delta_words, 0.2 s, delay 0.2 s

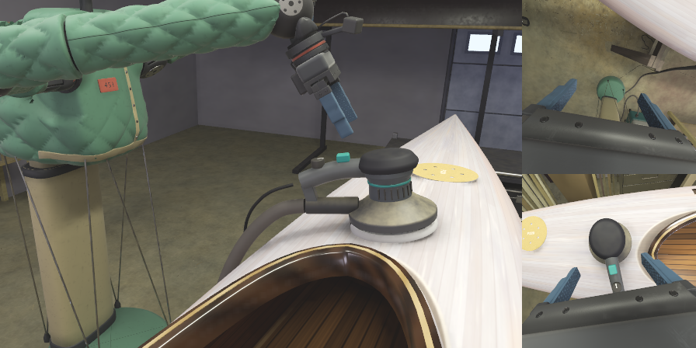R 147 168 757, 51 85 -14, -25 -1 -97, 110. L 122 32 1406, 0 100 0, -41 0 -91, 110. Camera 1461, 0 33 94, 100 -1 0

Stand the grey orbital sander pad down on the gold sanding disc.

R right 5 down 11 near 2 tipaway 0 L left 1 up 1 tipaway 0
